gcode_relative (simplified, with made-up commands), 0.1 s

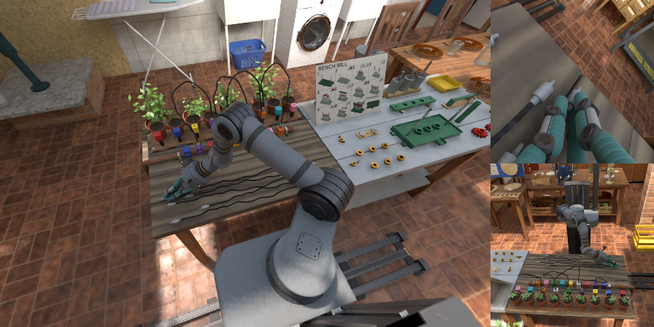R 480 339 19, -2 82 -58, -1 58 82, 11. Base. Head -17 54. Camera 9 146 790, 56 -17 -81, -29 -96 0

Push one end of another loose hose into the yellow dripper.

G91 G1 X0.1 Y0.3 Z0.9 A-0.1 B-0.2 C0.0 S0.1
